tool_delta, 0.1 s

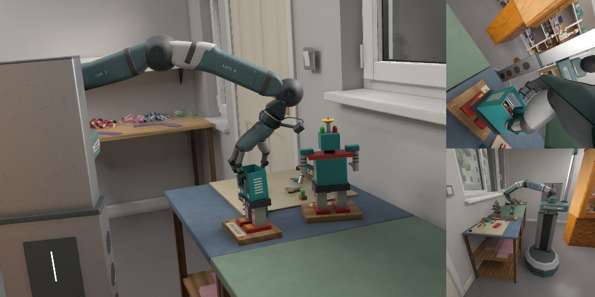R 47 374 1370, -5 95 31, -95 4 -30, 48, tips 16 14 124, 24 77 125, 7 77 125. Base. Camera 557, -2 22 98, 100 8 0

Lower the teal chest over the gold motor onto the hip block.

R499501500500500500485t501517498i499492499m500492498 B500500500
